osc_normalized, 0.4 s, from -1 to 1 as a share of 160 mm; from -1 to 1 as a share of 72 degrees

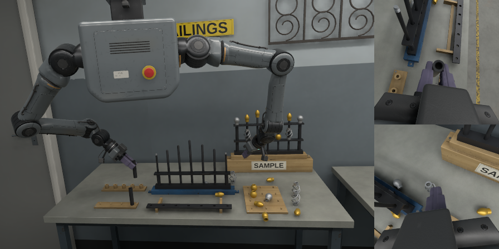R 281 -515 938, 66 29 -69, 41 -91 0, 0. L 258 70 955, -17 -69 -70, -97 24 0, 18. Base. Camera -1088 -66 1468, 97 -11 -24, -12 -99 -6

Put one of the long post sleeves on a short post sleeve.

[0.000, 0.000, 0.000, 0.000, 0.000, 0.000, 1.00, 0.178, -0.328, 0.339, 0.002, -0.002, 0.327, 1.00, 0.000, 0.000, 0.000]
